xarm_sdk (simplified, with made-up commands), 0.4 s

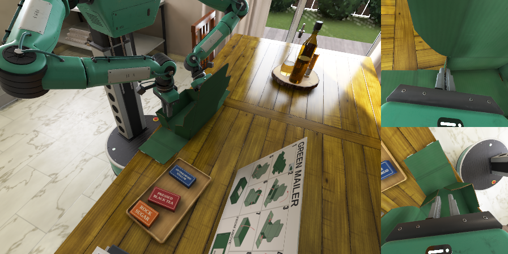R 457 -159 134, -2 3 -100, -98 20 3, 20. L 505 102 67, 75 -13 -65, -15 -99 3, 2. Base. Camera 932 -602 688, -44 55 -70, 77 63 1
right.set_servo_cartesian([457.2, -159.1, 134.0, 178.3, 1.6, -101.7])
right.set_gripper_position(151)
left.set_servo_cartesian([505.2, 101.8, 66.8, 177.6, -49.2, -6.8])
left.set_gripper_position(16)
base.move(0.0, 0.0, 0.0)

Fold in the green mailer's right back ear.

right.set_servo_cartesian([432.1, -145.4, 124.8, 179.9, 0.0, -87.8])
left.set_servo_cartesian([498.8, 101.0, 64.7, 179.5, -55.1, -8.2])
left.set_gripper_position(1)
